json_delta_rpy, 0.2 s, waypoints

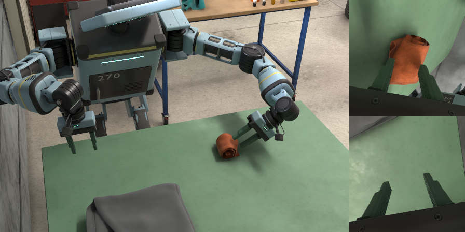R 574 -216 174, 2 11 -99, -15 -98 -11, 58. L 561 346 53, -13 -78 -61, -11 -60 79, 43. Base. Camera 1702 -267 1091, -77 24 -59, 30 95 0

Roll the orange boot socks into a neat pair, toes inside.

{"right": {"position": {"x": 0.0, "y": -0.3, "z": -0.2}}, "left": {"position": {"x": 1.1, "y": 6.7, "z": 3.3}, "rotation": {"roll": 1.9, "pitch": -0.6, "yaw": 0.0}, "grip": 0.41}, "base": {"forward": -0.1, "left": 0.0, "turn_left": 0.0}}
